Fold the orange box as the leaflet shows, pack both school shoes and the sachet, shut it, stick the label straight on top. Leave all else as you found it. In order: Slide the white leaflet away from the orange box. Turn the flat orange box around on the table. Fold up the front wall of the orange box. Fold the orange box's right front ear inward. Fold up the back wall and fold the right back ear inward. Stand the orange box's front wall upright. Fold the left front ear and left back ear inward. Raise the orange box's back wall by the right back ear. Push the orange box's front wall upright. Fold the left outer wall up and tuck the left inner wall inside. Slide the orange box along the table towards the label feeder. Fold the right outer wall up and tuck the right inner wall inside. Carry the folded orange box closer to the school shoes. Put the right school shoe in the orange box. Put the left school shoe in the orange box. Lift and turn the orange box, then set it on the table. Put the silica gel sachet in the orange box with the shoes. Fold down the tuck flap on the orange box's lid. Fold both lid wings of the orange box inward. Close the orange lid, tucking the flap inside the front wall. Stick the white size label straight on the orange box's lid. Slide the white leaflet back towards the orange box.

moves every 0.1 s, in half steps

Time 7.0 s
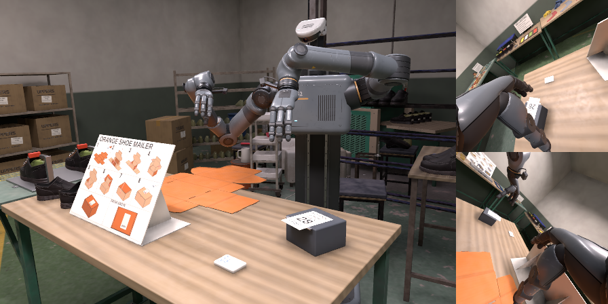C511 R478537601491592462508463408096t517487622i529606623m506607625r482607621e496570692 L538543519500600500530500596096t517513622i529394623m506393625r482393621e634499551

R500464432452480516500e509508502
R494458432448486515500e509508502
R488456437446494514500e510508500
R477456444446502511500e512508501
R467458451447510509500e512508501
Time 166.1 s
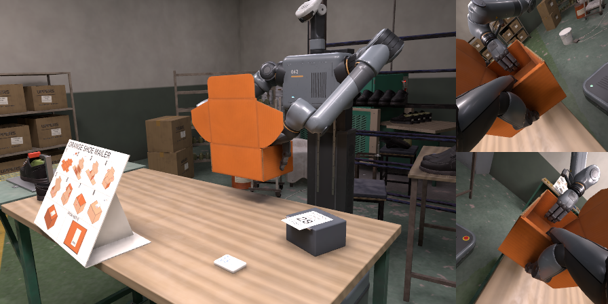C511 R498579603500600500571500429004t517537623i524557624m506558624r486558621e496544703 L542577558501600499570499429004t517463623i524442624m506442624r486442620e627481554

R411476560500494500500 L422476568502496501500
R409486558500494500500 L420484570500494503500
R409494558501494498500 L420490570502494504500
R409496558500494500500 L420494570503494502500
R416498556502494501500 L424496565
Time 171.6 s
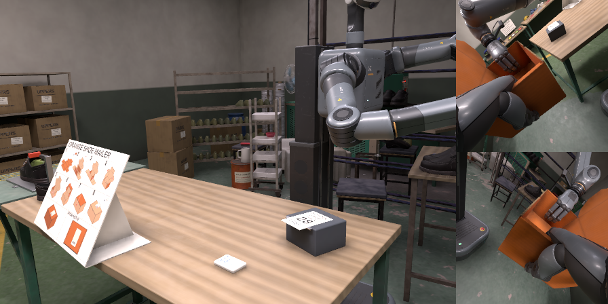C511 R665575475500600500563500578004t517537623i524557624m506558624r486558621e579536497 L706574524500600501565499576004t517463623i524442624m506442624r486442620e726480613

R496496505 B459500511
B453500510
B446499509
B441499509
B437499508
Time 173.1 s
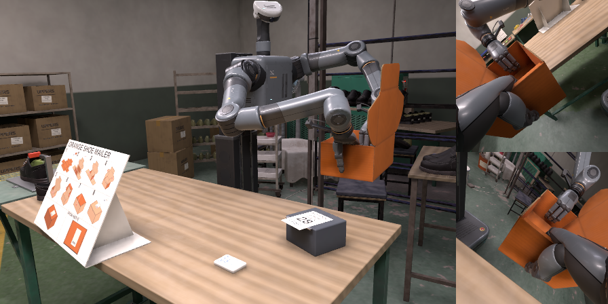C511 R588574538500600500561500579004t517537623i524557624m506558624r486558621e502536557 L627573588500600500563499578004t517463623i524443624m506442624r486443620e646480677

B451499498
B458499498
B464499498
B471499497
B480499497
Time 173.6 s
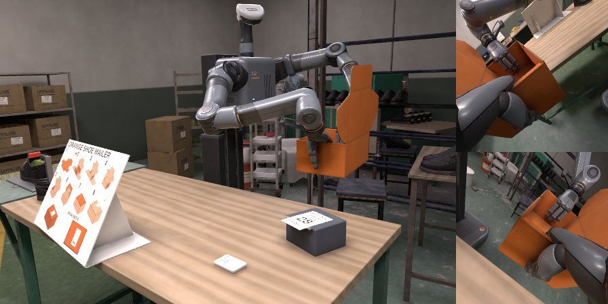C511 R571574551500600500561500579004t517537623i524557624m506558624r486558621e484536570 L611573600500600500563500578004t517463623i524443624m506442624r486443620e629480690

B488499498
B495499498
B496499493
B493499484
B488499471
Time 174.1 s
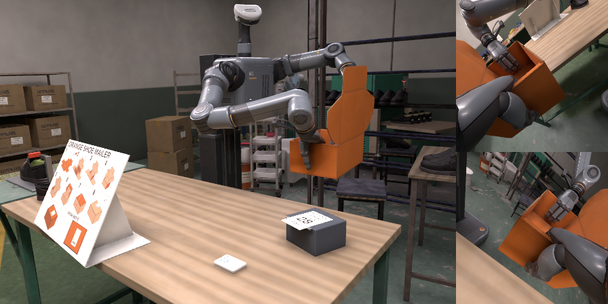C511 R565575551500600500564500577004t517537623i524557624m506558624r486558621e478536574 L606574599500600501565500576004t517463623i524443624m506442624r486443620e625480690

B483500458
R492498501 L492494501 B478500445
B474501435
R496500499500502500500 B472501426
L497498500 B469502419
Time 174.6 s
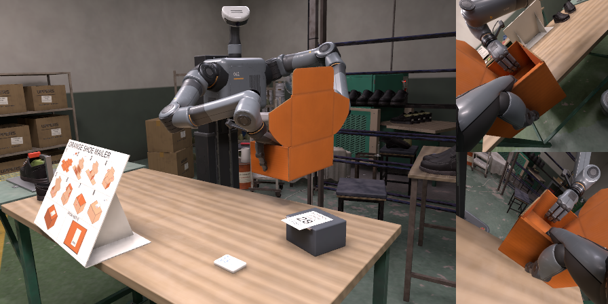C511 R525575551500600500578500562004t517537623i524557624m506558624r486558621e448535590 L575573590500600501579499561004t517463623i524443624m506442624r486442620e614480677

L497498500496502502500 B468503415
B467503413
L499496502 B467503415
L502496501497500500500 B467503419
B469503423
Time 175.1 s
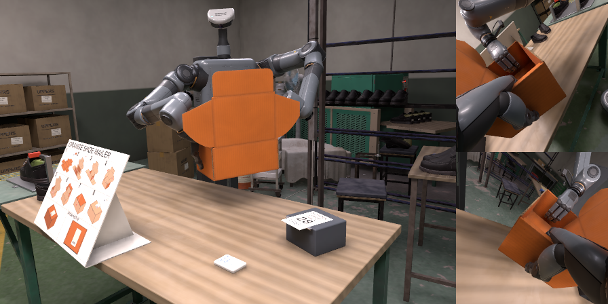C511 R470574566500600500593500536004t517537623i524557624m506558624r486558621e408535625 L529573588501600500594499534004t517463623i524443624m506442624r486443620e593480659

B471503429
B474502437
R503500500 L503500500 B477502447
L504500501498500503500 B482502458
R504500498 B487501469
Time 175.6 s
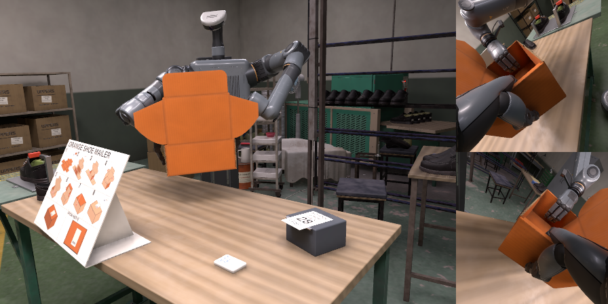C511 R436574585500600500599500516004t517537623i524557624m506558624r486558621e386536658 L499573595501600499599499514004t517463623i524443624m506442624r486443620e574480650

B492501482
R505502496 L504500498
L504500498
R504500498
R503500500500500500500
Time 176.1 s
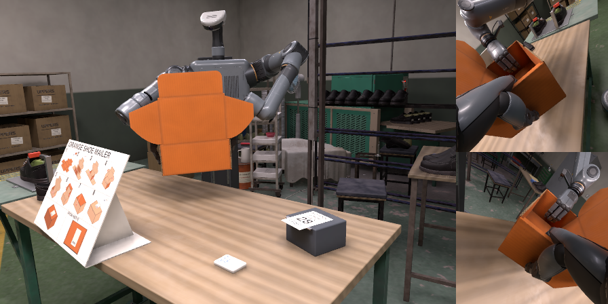C511 R434574587500600500599500514004t517537623i524557624m506558624r486558621e384536663 L497573595501600499599499513004t517463623i524443624m506442624r486443620e571480649

hold
hold
R499500502
hold
hold
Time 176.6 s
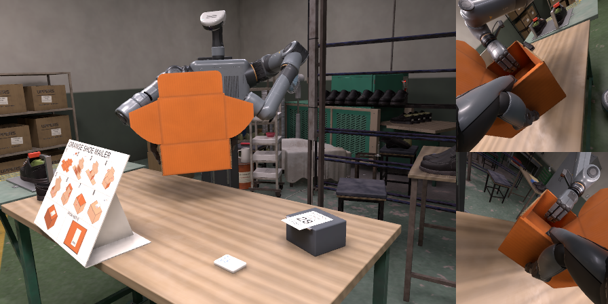C511 R434574587500600500599500515004t517537623i524557624m506558624r486558621e384536663 L496573595501600499599499513004t517463623i524443624m506443624r486443620e572480649

R489546494 L486544495
R476590489 L474588488
R474602488 L471600488
R477588487 L474586488
R485570493 L482570494
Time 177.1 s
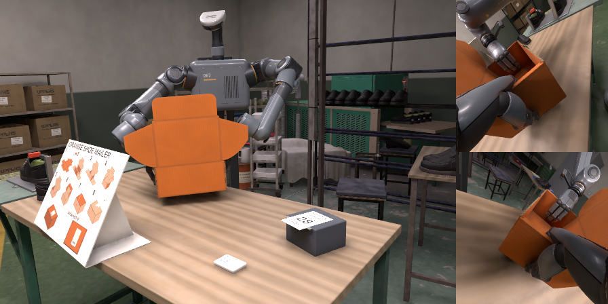C511 R428596584501600500599499514004t517537623i524557624m506558624r486558621e388540663 L491595592501600500599499512004t517463623i524443624m506443624r486443620e564495645

R492554497 L488554499
R497542498 L493542499
R498534499 L494532498
R500520500 L496516499
L497504500
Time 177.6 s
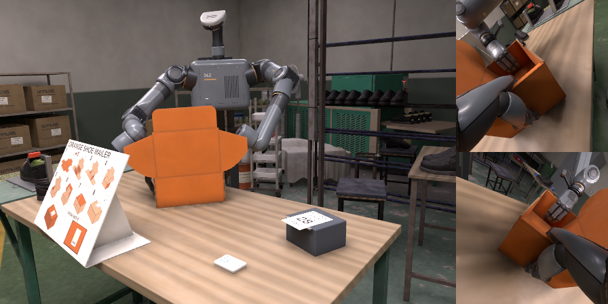C511 R427604583500600499599500514004t517537623i524557624m506557623r486558620e391542662 L490603592501600499599499513004t517463623i524443624m506443624r486443620e561505645

Rt505525489
hold
Rt503519492i499491496m500495497r500498499 L497500500500500500500t502480492i499511495m500504498
R500506500t501507498i500497499m500498499r500499500 L500498500t501493498i500504499m500501500
R500504497t499500500i500501500m500501500r500501500 L503496500t500501500i500499500m500499500r500499500
R500500497t500499500i500501500m500501500r500502500 L506492499t500501500i500499500m500499500r500498500
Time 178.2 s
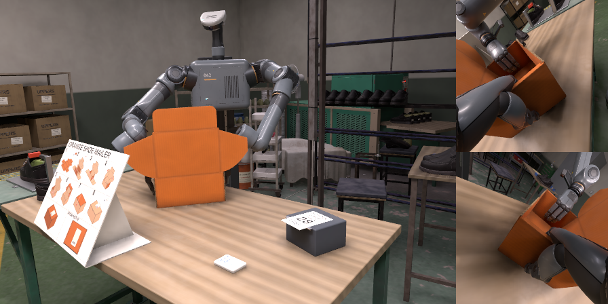C511 R427604583500600499599500515005t517536623i524557624m506558623r486558621e391542662 L490603592501600499599499513005t517464623i525442624m506442624r486443620e561505645

R500492497t500498500i500502500m500502500r500502500 L507486501t500502500i500499500m500498500r500498500
R500472497t500498500i500502500m500502500r500503500 L507468501t500502500i500499500m500498500r500497500
R498448499t500494500i501505500m500506500r500505500 L504446501t500507500i500495500m500495500r499494500
R497422500t500490500i501511500m500510500r499509500 L503420502t500510500i501489500m500490500r499491500
R498402503m500510500r499508500 L501402506t500509500i501487500m500492500r499492500
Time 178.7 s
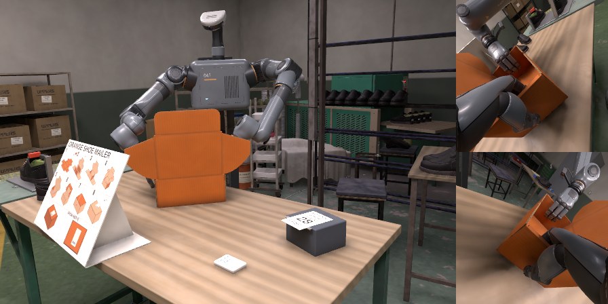C511 R427593583500600499599500514019t517529623i525565624m506565624r486565621e388540662 L491592592500600499599500513020t517471623i525435624m506435624r486435620e565495645

R498394506i501505500m500505501 L498398509i501494500
R499402512500500500500m500501501 L498408516i500501500
R493430515497508500500 L504430521i500503500
R485460513492518501500 L512452524
R467482510485530503500 L521468529
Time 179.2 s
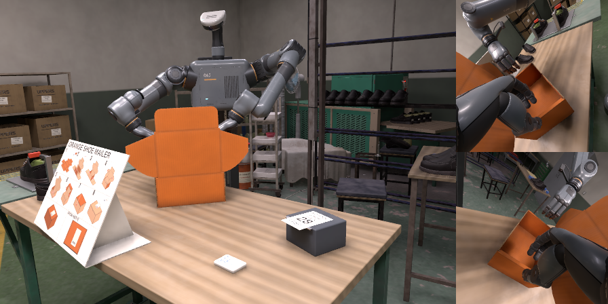C511 R425572586499600496600501508030t517524623i526570624m506570625r485570621e381534667 L492570597500600499599500513029t517476623i526430624m506430624r485430621e570477649

R451494508482538506500e459490569 L532476530
R432500506479540507500 L544482532
R416500501479542507500 L548488532
R397502499481542505500 L532496520
R382502495479540507500 L512500507501500498500
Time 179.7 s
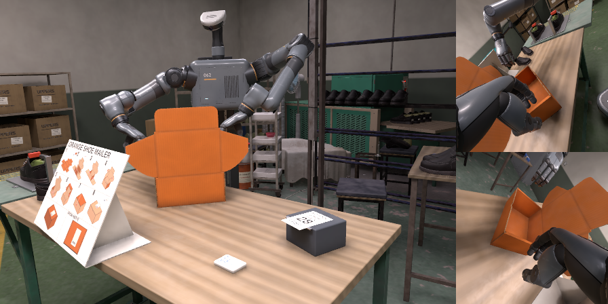C511 R406571586489597480595504470030t517524623i526570624m506570625r485570621e372532686 L502565605500600498599500513030t517476623i526430624m506430624r485430621e579472656

R363504490479540507500
R349504486479540507500
R334504479479540507500 L498500499
R335504478481538508500
R394504486488524506500
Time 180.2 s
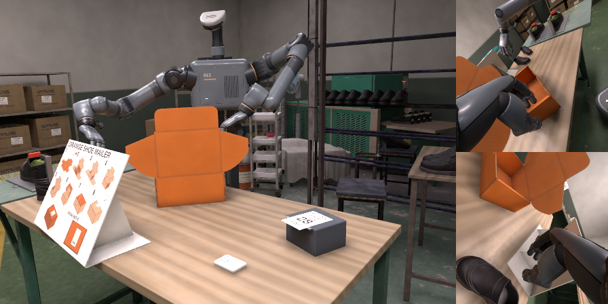C511 R364571581474591468578500437030t517524623i526570624m506570625r485570621e370533696 L501565605501600499599499513030t517476623i526430624m506430624r485430621e579471656

R464502495
hold
R504498498
hold
R500500500
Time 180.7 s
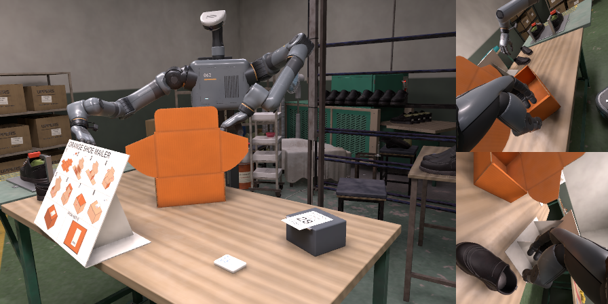C511 R359571580472590467576500435030t517524623i526570624m506570625r485570621e370533696 L502565605501600499599499513030t517476623i526430624m506430624r485430621e579471656

L500500500
R502500501 L502500501
R503498500500502500500
hold
R502500501
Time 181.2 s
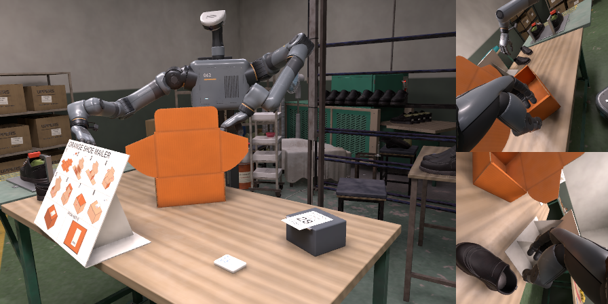C511 R359571580472590468575500434030t517524623i526570624m506570625r485570621e370533696 L502566605501600499599499513030t517476623i526430624m506430624r485430621e579471656

hold
R500500500
L493500502500500503500
L481502505498502506500
L466506511497504510500
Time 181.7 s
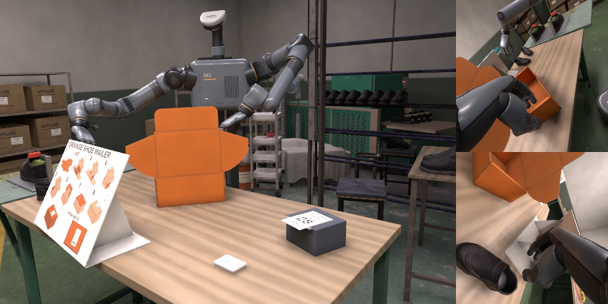C511 R359571580472590468575500434030t517524623i526570624m506570625r485570621e370533696 L500566605499600499599502512030t517476623i526430624m506430624r485430621e579472655

L454506517496504515500
L441504520497504520500
L433502521494504524500e508546493
L426498524494502528500e509554495
L422490525492500529500
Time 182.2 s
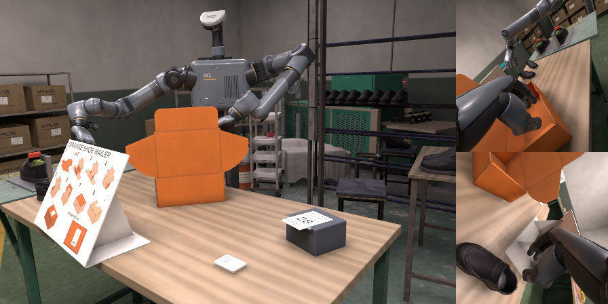C511 R359571580472590468575500434030t517524623i526570624m506570625r485570621e370533696 L483567610480598495597521508030t517476623i526430624m506430624r485430621e581484653

L422482523491496531500
L424474519491492534500
L431466514491490534500
L442460506491484531500
L457454500492480529500
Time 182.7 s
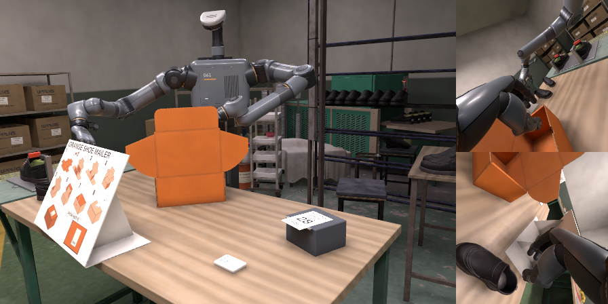C511 R359571580472590468575500434030t517524623i526570624m506570625r485570621e370533696 L462559614454587484587548513030t517476623i526430624m506430624r485430621e583506655

L475452490494476528500e513596535
L492452481494472524500e511600544
L514460475498470519500e509600553
L535466469499468514500e506598563
L554478466503466510500e503594571
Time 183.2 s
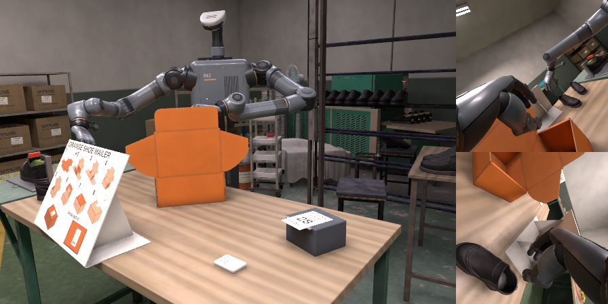C511 R359571580472590468575500434030t517524623i526570624m506570625r485570621e370533696 L462547608444576468570564531030t517476623i526430624m506430624r485430621e586531667

L571488467505466504500e501586577
L583500471507468501500e499578580
L594512477510470497500e495570585
L602522486511472493500e494562586
L606530497513474490500e492554588
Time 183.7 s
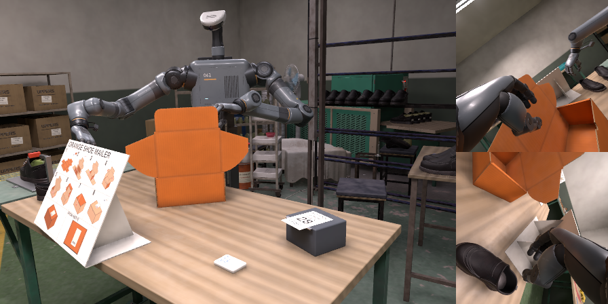C511 R359571580472590468575500434030t517524623i526570624m506570625r485570621e370533696 L485548601455580459558561554030t517476623i526430624m506430624r485430621e586550689

L608536505514478488500e491544587
L604540513514482488500e489536583
L597542522513486487500e488528577
L590542527513488487500e489522573
L582538531513490487500e489516563
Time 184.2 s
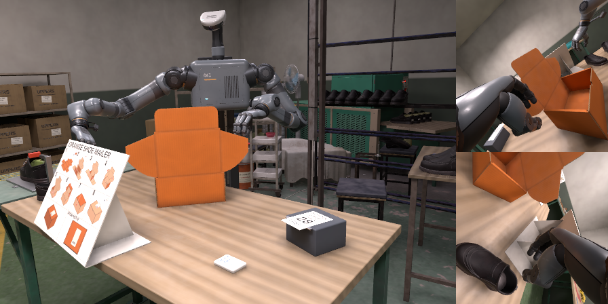C511 R359571580472590468575500434030t517524623i526570624m506570625r485570621e370533696 L513559606470588464554547570030t517476623i526430624m506430624r485430621e584559711

L571532532511492489500e490510555
L558528530510494490500e490506545
L546524526509496492500e493504535
L534518521508498493500e495502526
L523510516506498495500e496500518
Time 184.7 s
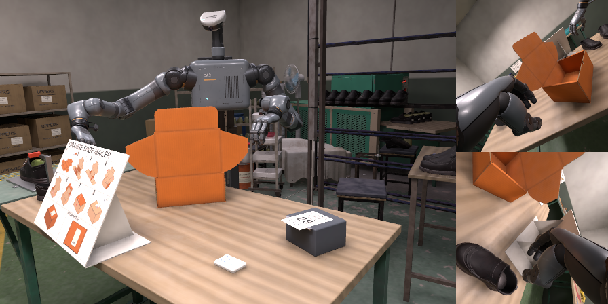C511 R359571580472590468575500434030t517524623i526570624m506570625r485570621e370533696 L529566614479593471554536576030t517476623i526430624m506430624r485430621e582561724

L512506507e498500509
hold
hold
hold
hold
R481538470501498498500
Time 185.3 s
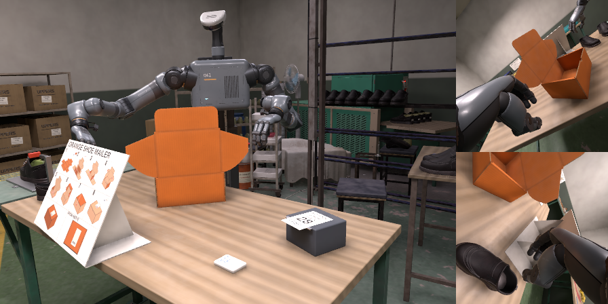C511 R359571580472590468575500434030t517524623i526570624m506570625r485570621e370533696 L530567615480594472554534577030t517476623i526430624m506430624r485430621e581561725

R463576443
R466586446
R480578467502500501500
R491566485
R497558498
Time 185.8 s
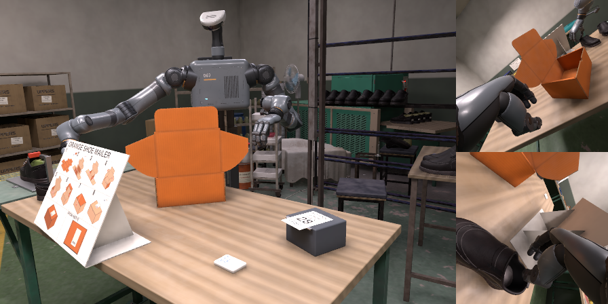C511 R352591569473591469575500434030t517524623i526570624m506570625r485570621e376537680 L530567614481594472554534577030t517476623i526430624m506430624r485430621e581561725

R498554499
R500546497 L500500500
R501528498
hold
hold
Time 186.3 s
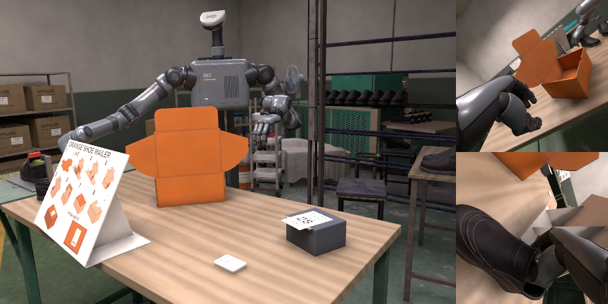C511 R352600569472591468575500434030t517524623i526570624m506570625r485570621e379540678 L530567615480594472554534577030t517476623i526430624m506430624r485430621e581561725

R499498502
hold
Rt500502500i500498500m500497500r500498500
Rt500504500i500496500m500495500r500496500
Rm500495500r500496500
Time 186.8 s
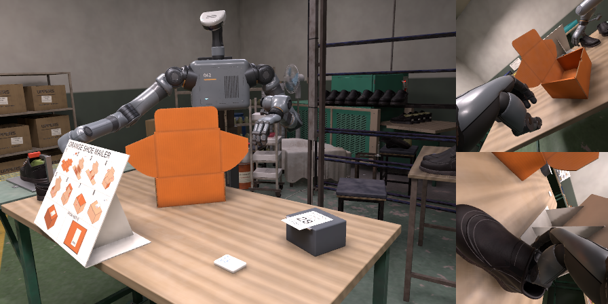C511 R351600569472591468575500434026t517526623i525568624m506568625r486568621e379540678 L530567615480594472554534577030t517476623i526430624m506430624r485430621e581561725

Rt500504500i500496500m500495500r500496500
Ri500496500m500495500r500496500
Rt500503500i500496500m500495500r500496500
Rt500503501i500496501m500495500r500496500
Rt500503500i500496500m500495500r500496500
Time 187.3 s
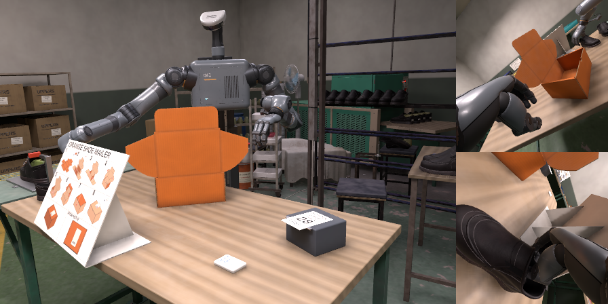C511 R351600569472591468575500434014t517530623i525562625m506560625r486562621e379540678 L530567615480594472554534577030t517476623i526430624m506430624r485430621e581561725

Rt500504500i500495500m500495500r500496500
Rt500505500i499494500m500494500r500496500
Ri500495500m500494500r500496500
Rt500499500i499494500r500496500
Rt500503499i500498499m500499499r501492500
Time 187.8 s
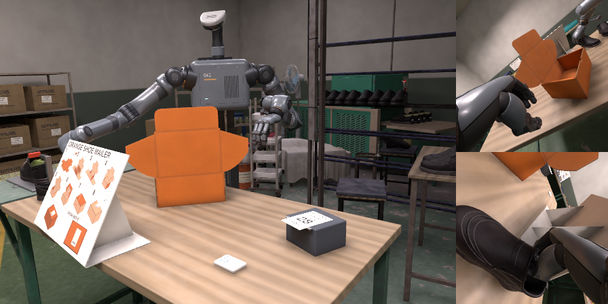C511 R351600569472591468575500434002t517535624i524555625m506552625r487556621e379540678 L530567615480594472554534577030t517476623i526430624m506430624r485430621e581561725

Rt501514496i499492497m500496498r500496500
R500498500t503524491i499488494m500494497r501494500
R502490501t504527488i499484493m500492496
R504478505
R505466509t503525489i499483492m500491495
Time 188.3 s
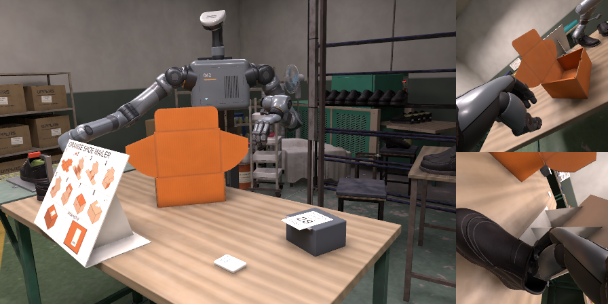C511 R352598569472591468575500434000t517539623i524553625m506551624r487548621e379540679 L530567615480594472554534577030t517476623i526430624m506430624r485430621e581561725

R509454512t503524489
R515440519
R524424528
R531408539
R534402541
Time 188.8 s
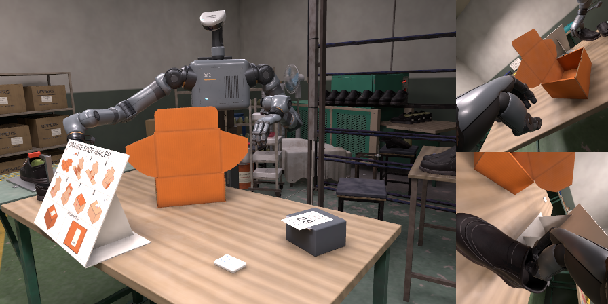C511 R357580576472591468576500434000t517539623i524553624m506550624r487548621e372536691 L530567615480594472554534577030t517476623i526430624m506430624r485430621e581561725

R522436527
R508476509
hold
hold
hold
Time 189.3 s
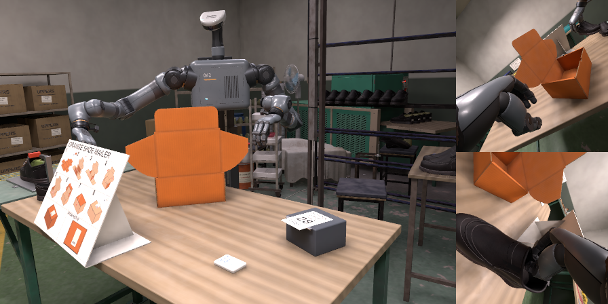C511 R360573579472591468576500435000t517539623i524553624m506550624r487548621e371533695 L530567615480594472554534577030t517476623i526430624m506430624r485430621e581561725

hold
R500496503
R500496503
hold
hold
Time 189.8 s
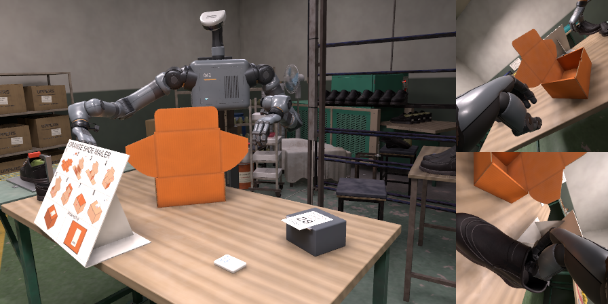C511 R360572579472591468576500435000t517539623i524553624m506550624r487548621e370533695 L530567615480594472554534577030t517476623i526430624m506430624r485430621e581561725

hold
R545494504500506500500
R589490509500512500500
R610488512500514500500
R611486510500514500500
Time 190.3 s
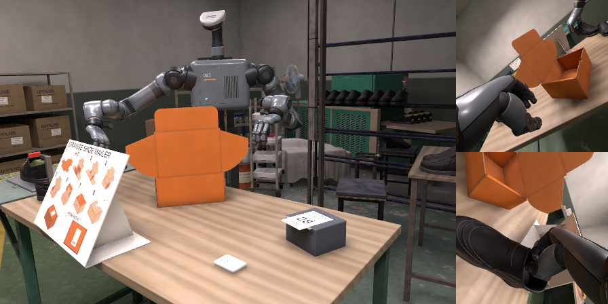C511 R376571581470591470571500430000t516539623i524553624m506550624r487548621e371535699 L530567615480594472554534577030t517476623i526430624m506430624r485430621e581561725

R609488509500514500500
R607490509501516498500
R608490511501520498500
R609488509500524500500
R609488509500532500500
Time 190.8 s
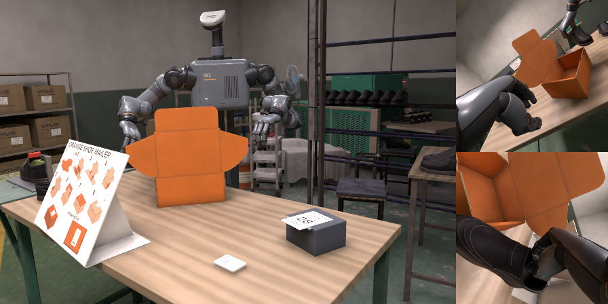C511 R402569584466591475560500420000t516539623i524553624m506551624r487548621e377543696 L530567615481594472554534577030t517476623i526430624m506430624r485430621e581561725

R611488508501538498500
R611488508501542498500
R609488509502542501500
R609488509502542501500
R602488509500538500500
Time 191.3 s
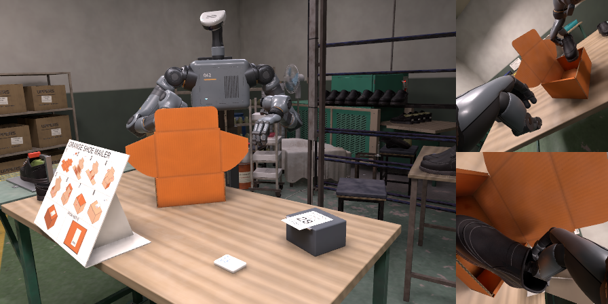C511 R434566587459591491523501403000t516539623i524553624m506551624r487548621e393554678 L530567615481594472554534577030t517476623i526430624m506430624r485430621e581561725

R563492506500524500500
R522496502
R499500502
hold
hold
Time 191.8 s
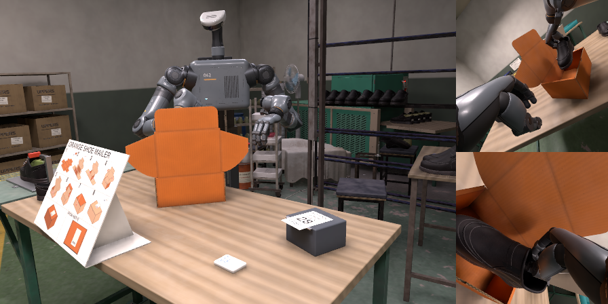C511 R442565588458591495512500401000t516539623i524553624m506551624r487548621e400556672 L530567615481594472554534577030t517476623i526430624m506430624r485430621e581561725

hold
R501498498
hold
R500500500
R500500500
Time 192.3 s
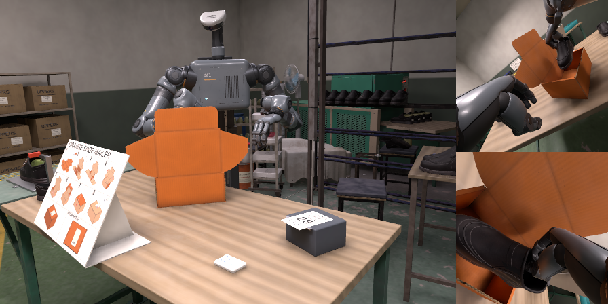C511 R442565588458591495512500401000t516539623i524553624m506551624r487548621e400556672 L530567615480594472554534577030t517476623i526430624m506430624r485430621e581561725

hold
hold
R509540505
R515582507
R512598507
